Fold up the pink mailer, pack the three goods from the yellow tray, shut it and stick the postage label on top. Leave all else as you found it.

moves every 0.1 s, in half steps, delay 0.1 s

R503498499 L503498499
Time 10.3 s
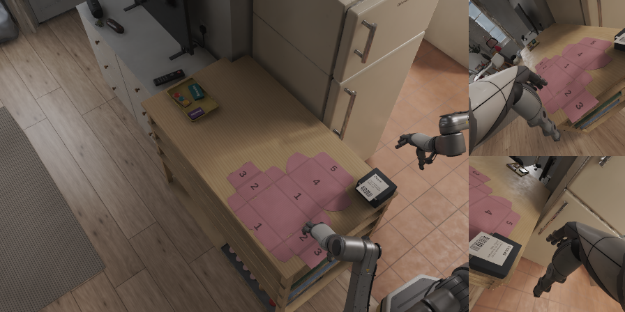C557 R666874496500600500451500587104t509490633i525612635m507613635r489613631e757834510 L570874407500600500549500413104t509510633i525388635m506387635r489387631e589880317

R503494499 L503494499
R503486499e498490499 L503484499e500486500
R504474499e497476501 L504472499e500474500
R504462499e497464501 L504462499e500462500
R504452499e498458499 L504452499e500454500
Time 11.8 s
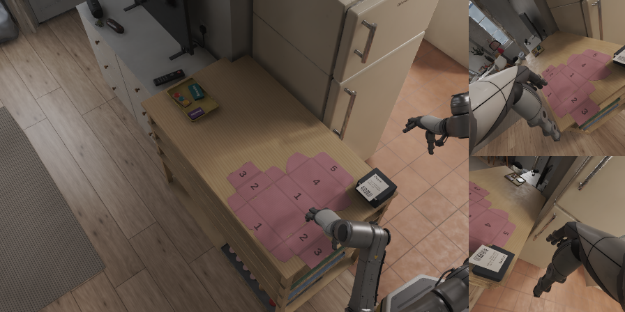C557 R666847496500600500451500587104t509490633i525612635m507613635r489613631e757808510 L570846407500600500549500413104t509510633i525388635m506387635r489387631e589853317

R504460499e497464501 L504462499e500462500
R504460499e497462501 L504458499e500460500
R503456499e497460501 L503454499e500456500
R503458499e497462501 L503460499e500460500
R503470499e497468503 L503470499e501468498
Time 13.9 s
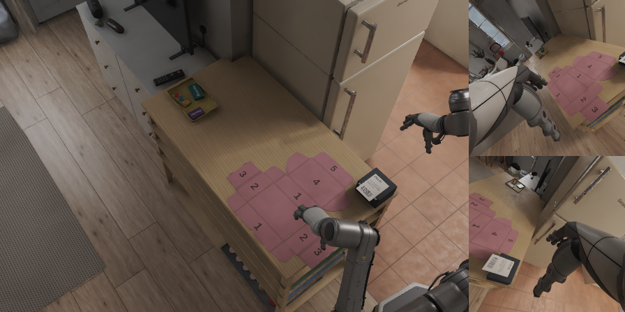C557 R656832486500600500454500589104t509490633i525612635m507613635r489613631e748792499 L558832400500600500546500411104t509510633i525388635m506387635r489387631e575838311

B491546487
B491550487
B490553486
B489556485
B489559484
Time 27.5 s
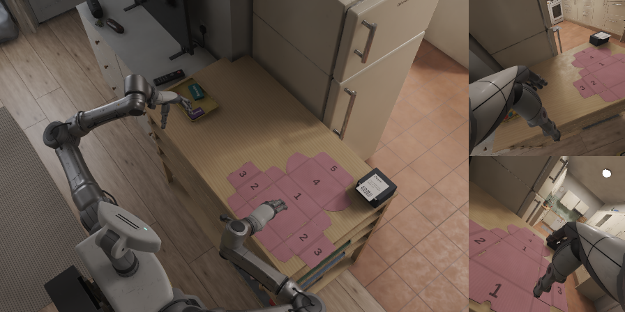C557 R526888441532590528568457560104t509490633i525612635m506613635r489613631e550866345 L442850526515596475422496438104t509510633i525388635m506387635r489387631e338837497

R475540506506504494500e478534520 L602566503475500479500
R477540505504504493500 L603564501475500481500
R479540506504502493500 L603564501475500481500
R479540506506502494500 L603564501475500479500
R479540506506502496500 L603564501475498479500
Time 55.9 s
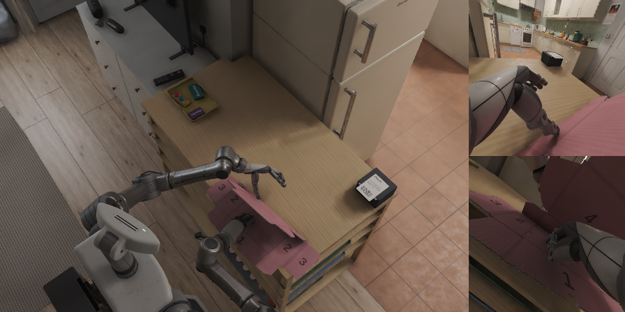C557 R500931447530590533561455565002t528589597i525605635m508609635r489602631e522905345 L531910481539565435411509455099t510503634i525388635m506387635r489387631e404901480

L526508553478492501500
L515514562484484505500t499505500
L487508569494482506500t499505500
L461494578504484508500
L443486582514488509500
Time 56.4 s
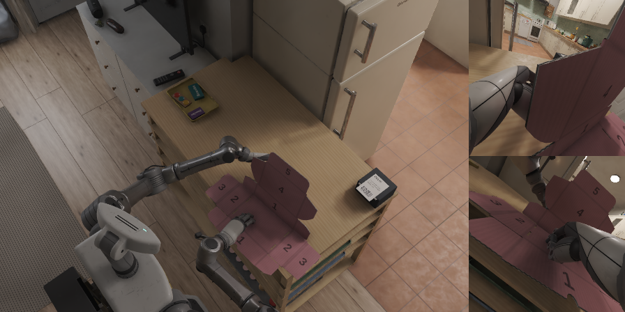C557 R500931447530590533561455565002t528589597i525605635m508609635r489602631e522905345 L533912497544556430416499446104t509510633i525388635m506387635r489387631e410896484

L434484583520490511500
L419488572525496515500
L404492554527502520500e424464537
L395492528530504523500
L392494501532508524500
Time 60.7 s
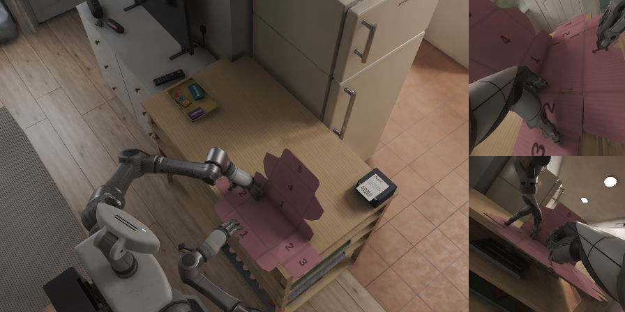C557 R488923438548575546554434552000t528589597i525604635m509602638r489602631e514911343 L503924484503600500405503529104t508512632i525388635m506382635r489387631e392883497

Lt501490503m498506502
R502500501 Lt501489503m498507502
R503502503 Lm498509502
hold
Lt502489503m498511502
Lt502488503m498511502
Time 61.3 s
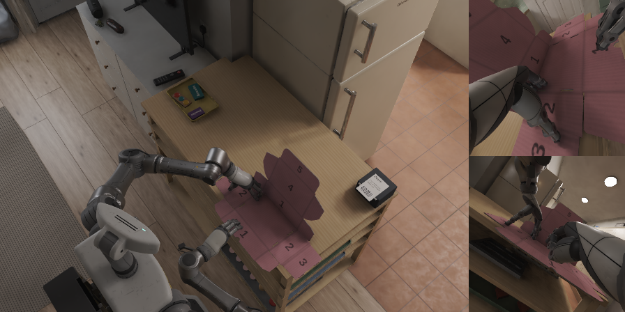C557 R488923439548575546555434552000t528589597i525605635m509602638r489602631e514911343 L503924484503600500405503530104t508512632i525388635m506382634r489387631e392883497

Lm498512502
Rt491464529i500486500m497491498r500489500 Lt502487504m498513503
Rt485427537i500489500m497494498r500493500 Lt502486504m498514503
Rt485428533i500496500m498498498r500498500 Lm498515503
Rt490449513i500507500m500506499r500507500 Lt502485504m498516502
Rt495467501i500509500m500509499r500510500
Rt496477499i500510500m500511499r500510500 Lm498517502
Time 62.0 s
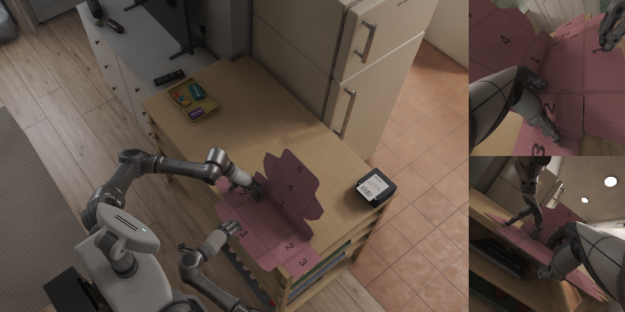C557 R488923439548575546555434552063t513518635i525597635m507598636r489597631e514911343 L503924484504600500405503530104t509512632i525388635m506383635r489387631e392883497

Rt497483499i500510500m500511500r500509500 Lt502485504m499517503
Rt499491499i500506500m500509500r500507500 Lt502485504
Rt499493499i500502501r500506500 Lt502485504
Ri500501500 Lm499514502
Ri500502500
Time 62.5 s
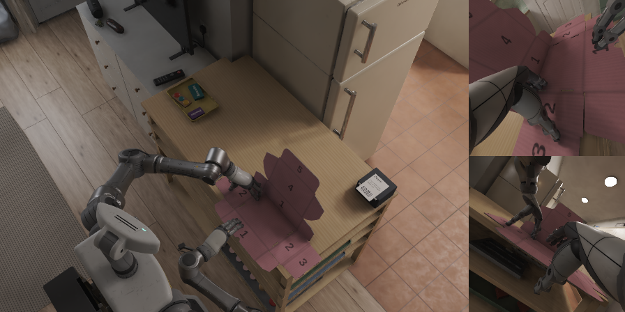C557 R488923439548575546554434552102t509493634i525609635m507612635r489611632e514911343 L503924484504600500405504530104t509510633i525388635m506389635r489387631e391883497

R502504501501500498500t501505501i500498500m500497500r500497500
R504514508506498494500t501509501i500493500m500494500r500494500 Lm499511502
R509520516512496489500t502511501i500490500m500491500r500491500 Lm499510502
R528512524513496486500t502511500i500490500m500490500r500490500 Lt502487503
R541500529516498484500t502510500i500490500m500489500r500489500 Lt502488503m499509502
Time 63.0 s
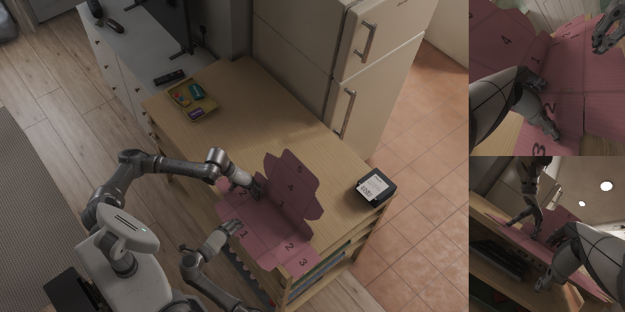C557 R489925441551571550551429549091t510498634i525603636m507607635r489607632e514911343 L503924484504600500405504530104t509510633i525388635m506390635r489387631e391883497

R538486524515500486500t502509500i500491500m500489500r500489500e523480512 Lt502489502
R528476516512500489500t501503500i500496500m500495500r500496500 Lm499508502
R516464510t501503500i500497500m500495500r500496500
R508456503t500504500i500498500m500499500r500495500 Lm499507502
R508456503497500503500t501518499i499491499m500495499r500494500 Lt502488503m499506502
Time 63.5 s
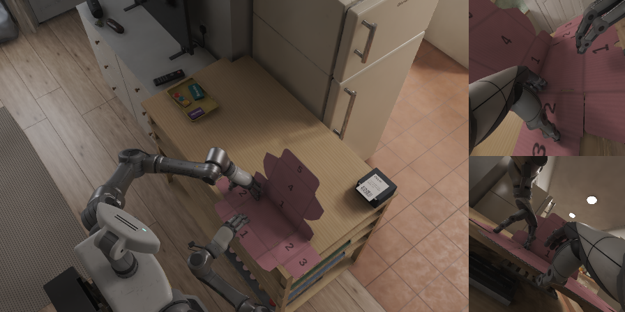C557 R498920447557559557542419541070t511507634i525593636m507594635r489595632e519907345 L503924484504600500405504530104t509511633i525388635m506390635r489387631e391883497

R512460508494500506500t502531496i499485499m500493499e517484512
R519462513491500508500t502533495i499485498m500492499e518480515 Lm499505502
R524466517490500509500t499497500i501507500m500501501r500502500e517480512
R527472520490500511500t498488500e517480512
R532480524488500511500t497482500 Lm500504502
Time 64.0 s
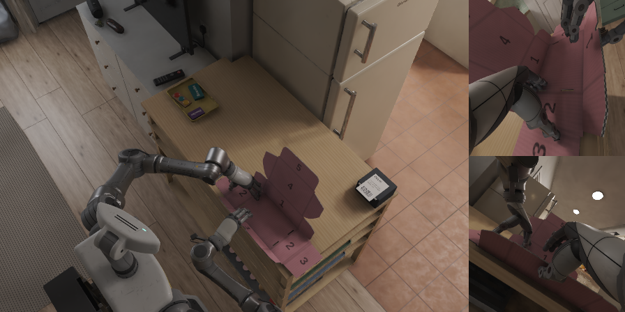C557 R501911449554565554546424546042t514524633i524578634m506586634r489589632e523903347 L503924484504600500405504529104t509510633i525388635m506389636r489387631e391882497

R538486526488500511500t499492499r500501500 Lt501490503
R540492526490500509500t500499500
R539498528490500509500t500502501e518480510 Lt501492502
R539504528491500508500t501505501e517480512 Lm502505501
R536510525494500506500t501507501e513486506 Lt501493502m502504501
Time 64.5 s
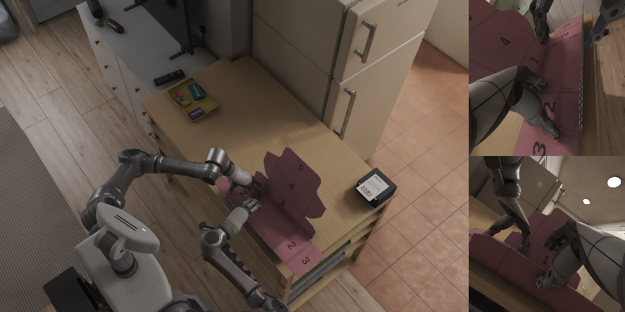C557 R510907455546576546554435553072t511502633i525591635m507591635r489591632e527898351 L503924485504600500404503529103t509507634i525388635m505388636r489387631e392882497

R533514522494500506500t502510501e509490503 Lt501494502
R530516519t502510501e506492502 Lm502504501
R524518517497500503500t502510500e504494501 Lt501495501m503504501
R521520513496500505500t502511500e504496501
R517520512497500503500t502511500 Lt501496501
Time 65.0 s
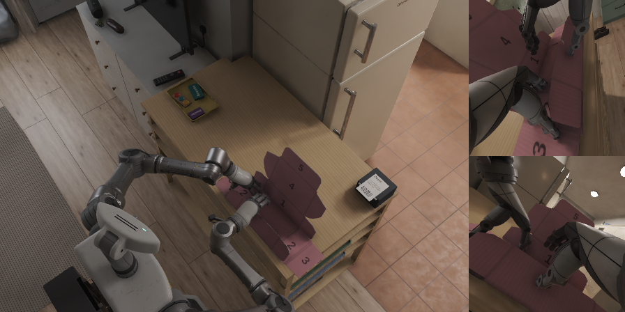C557 R517910461541581541558441557069t511505634i525591635m507591635r489591632e529895352 L504924485503600500404503529104t509508634i525388635m505388635r489387631e392882497

R514516509497500501500t502511500 Lm503503501
R513516506t502512500 Lt501496501
Rt502513500 Lt500497501
Rt502513500 Lm503503501
Rt502514500 Lt500498500
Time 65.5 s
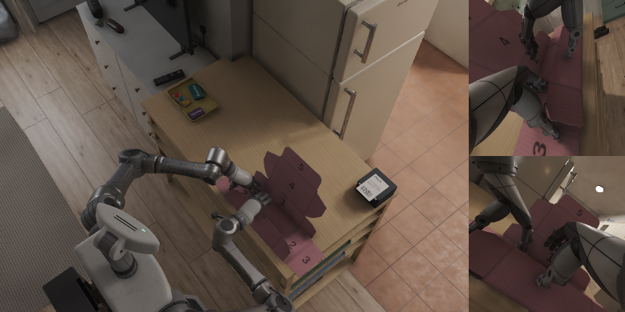C557 R519912462539584539559445559068t511507634i525591635m507591635r489591632e530894353 L504924485503600501404503529104t509508634i525388635m506388635r489387631e392882497

Rt502514500
R508510503t501508500i500497500m500497500r500498500 Lt500499500m503502501
R503502497503496497500i500493500m500494500r500494500
R499496491503494497500t502510500i500490500m500491500r500491500
R493494485500498500500t502513501i500489501m500489500r500489500
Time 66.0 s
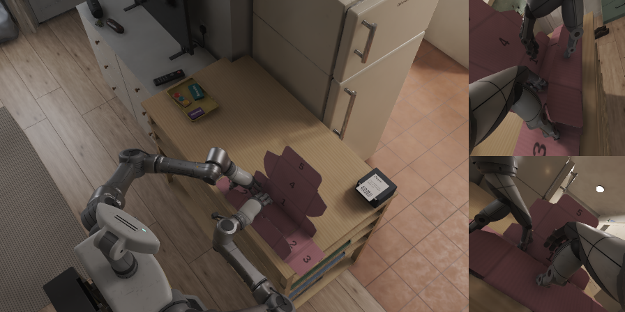C557 R519912462538584539559445560063t512509634i525588635m506588636r489589632e530894352 L504924485503600501404503528104t509509633i525388635m506388635r489387631e392882497

R486494480494502504500t502512500i500489500m500489499r500489500 Lt500497500m503501501
R480498478489504509500t502511500i500489500m500489500r500489500e496500505
R481500476485504514500t502511500i500489500m500489500r500489500e497500508 Lm503500501
R486504472482504517500t500500499i500495500m500495500r500494500e497502503
R492508468481504519500t500504499i499500499m500502499e497504497
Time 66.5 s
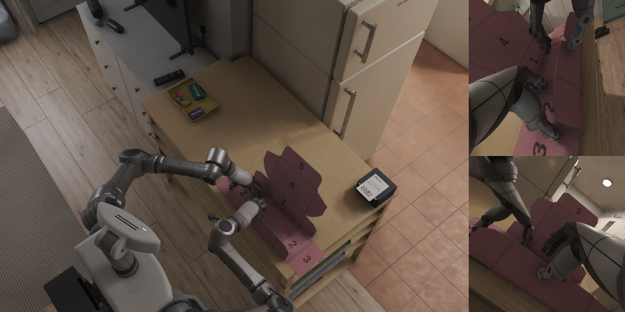C557 R514910457532589533563454563033t514523634i525571635m506572635r489573632e530895352 L504924485503600501404503528104t509509633i525388635m507388635r489387631e392882497

R505510466481504519500t500502499i499502499e504500489
R516510465481504519500t501510499i499495499m500498500r500497500 Lm502500502
R522506467483504518500t501509499m500495500r500494500
R523504470484502516500t500508499
R522504472484500516500t500507499i500496500m500497500
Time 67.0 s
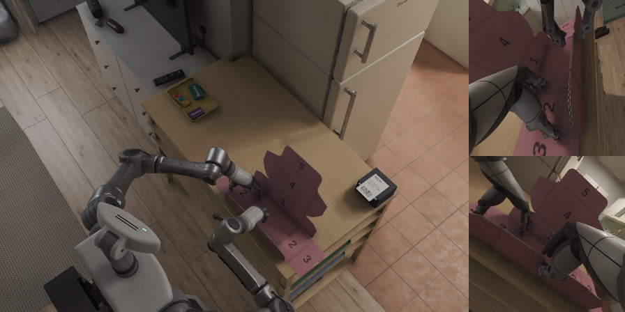C557 R515913447517597516571477566023t515529633i524566634m506570635r489567632e531895348 L504924485503600500404503528104t509509633i525388635m507388635r489387631e392882497

R521504475487500513500t500508498i500496499m500497499r500498500
R515502482490500509500t500508498i500496499m500497499r500498500 Lm502499501
R510502489493500508500t500509498i500496499m500496499r500497500
R504502495494500506500t500508498i500496499
R501502498494500504500t500508498i500496499m500497500r500498500 Lm502499500
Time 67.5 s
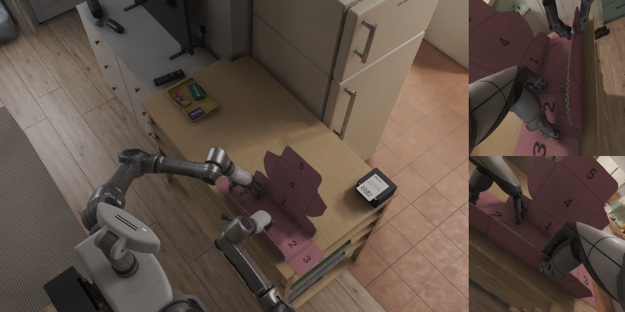C557 R519914441505600506573492568009t516537632i524560633m506565634r489562632e534894345 L504924485504600500404503528104t509508633i525388635m507388636r489387631e391882497

R501500498497500503500t500508498i499496499m500497500r500498500
Rt500508498i499496499m500497499r500498500
Rt500509497i499495499m500496499r500497500
Rt500510497i499493498m500496499
Rt500511497i499492498r500498500 Lm502498501
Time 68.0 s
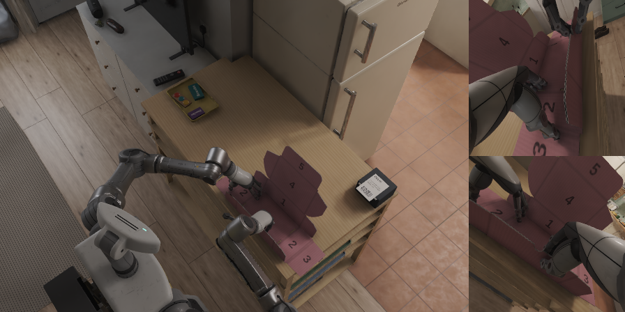C557 R519914440503600503573496568001t517542631i524557633m506560633r489559632e534893345 L504924485503600501404503528104t509509633i525388635m507388635r489387631e392882497

Rt500510497m500498500r500498500
Rt499505499i500495499m500499501r500497500
Rt499503499i500496499m500500501
Rt499500500i500498499m500501501
Rt499499501i500499500m500502501r500500499
Rt499498501i500501500
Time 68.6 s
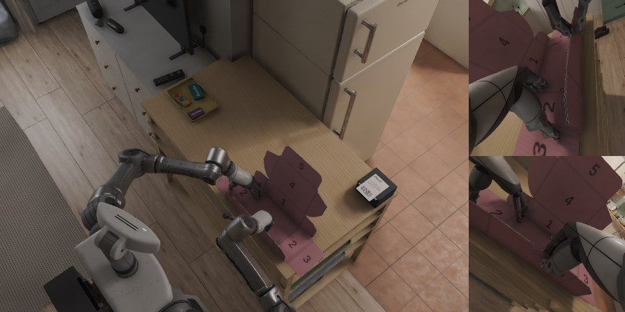C557 R519914440503600503573496568000t517541632i524557634m507558634r489555632e534893345 L504924485503600501404503528104t509508633i525388635m507388635r489387631e392882497

Rt499498501r500500499
Rt499500500i500500501m500499500
Rt500500501i501506501m500504501r500508500
Rt500499501i501507501m500506501r500510500 Lm502497501
hold
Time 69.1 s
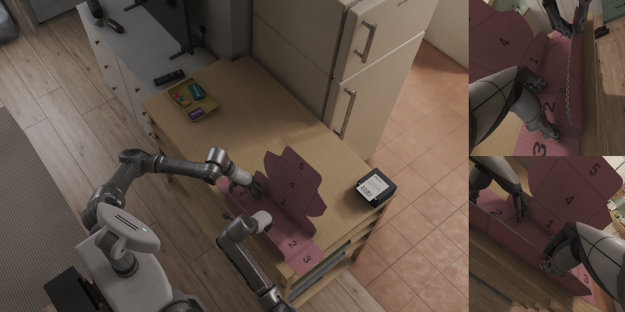C557 R519914440503600503573496568005t516537634i524558635m507559635r489556631e534893345 L504924485503600501404503528104t509508633i525388635m507388635r489387631e392882497

Rt500499500m500503500
hold
hold
Rt500501500
hold
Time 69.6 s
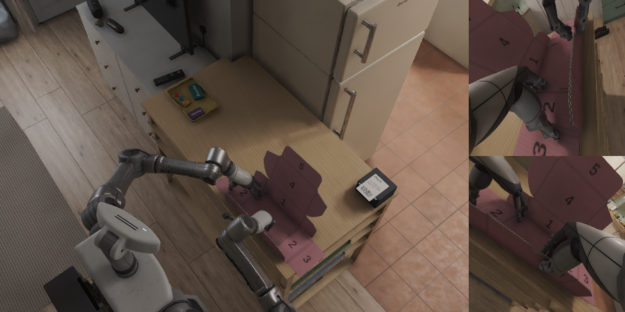C557 R519914440503600503573496568013t516535635i525564636m507565635r489565631e534893345 L503924485503600501404503528104t509508633i525388635m507388636r489387631e392882497

R502500501496500505500t500502500i500497500m500497500r500498500e506492506
R504500501487500514500i500494500m500495500r500496500e507484515
R506500502480498521500m500495500 Lm501496500
R503500503481498519500i500494500m500494500r500496500
R504500501484500516500i500495500m500495500r500496500
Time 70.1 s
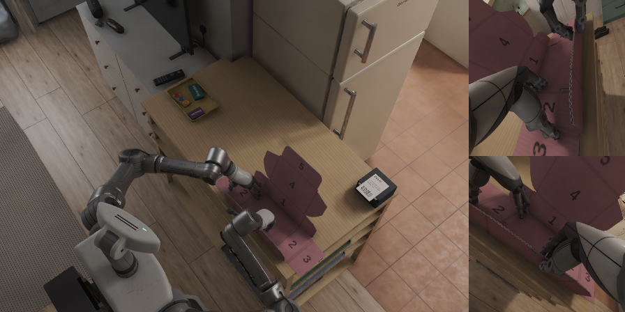C557 R519914440492599493572511568008t516535635i525559636m507560636r489562631e535891348 L503924485503600501404503528104t509508633i525388635m507388635r489387631e392882497

R503498503489500513500t501506498i499498499m500499499r500495500
R503498503492500510500t502519494i498492496m500498498r500494500
R504500501494500504500t504534486i496486492m499494496 Lm502496500
R504502501497500501500t506543476i495478488m499489494
R502504501t505540477i495476486
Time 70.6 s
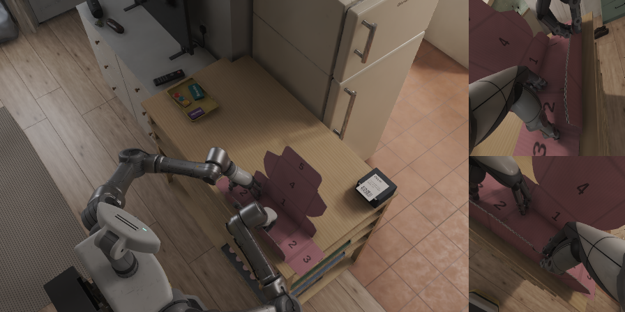C557 R520914440483597484571523567000t517542634i523556635m506556634r489555631e535889351 L503924485503600501404503529104t509508633i525388635m506388635r489387631e392882497

R502508501t505539478i496474486m500489494r500493497 L497520497
R500512500t505538478i495475486 L497508497
R499514497t504539478 L498492495497500501500
R497514497t505539478i495476487m498491495 L498472495497496501500
Rt505539478 L496454501497490501500t500500501m499501500
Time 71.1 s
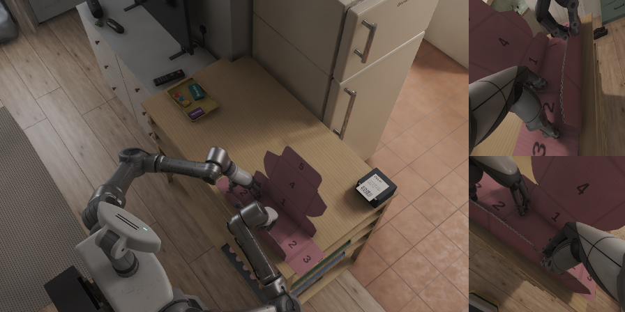C557 R520914441483597484571523567000t517542633i524555634m508555633r488553631e535889351 L503923484502600500404502528104t509507633i525388635m508384635r489387631e392882498

R496516494t506540476i495478488 L485452512491480501500t500503500m499503500
Rt505540477 L473456529482466502500
Rt505540477 L462462542475454504500t500502499m499502500
Rt505540477 L457470551469448504500
Rt505540477 L458484549468452502500t500501500
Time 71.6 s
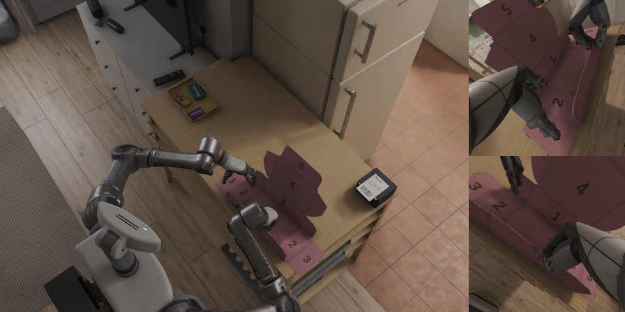C557 R520914441483597485571523567000t517542633i525555635m507555633r488553631e535889351 L497911491502599485400502498104t509509633i525388635m507387635r489387631e385878500

Rt505540477 L461494548467456497500
Rt505540477 L461502548465456492500
Rt505540477 L460506543464458488500
Rt506540477 L464506538467464487500
Rt505540477 L473506529475472487500
